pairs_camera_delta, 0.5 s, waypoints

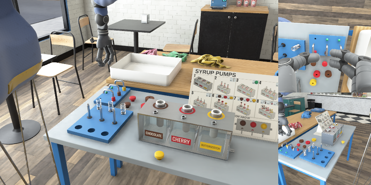R -198 -164 1505, 2 91 42, 38 -40 84, 23, tips 0 -24 159, 15 22 160, -15 22 160. Base. Camera 727, -2 -90 -44

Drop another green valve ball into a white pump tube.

position x=-25 y=+138 z=+95 rotation rx=+0.5 ry=-0.1 rz=+0.0 grip=-1 thumb thumb_x=+0 thumb_y=+1 thumb_z=-1 index index_x=+0 index_y=+0 index_z=+0 middle middle_x=+0 middle_y=+0 middle_z=+0 | base forward=+0 left=+0 turn_left=+0.0
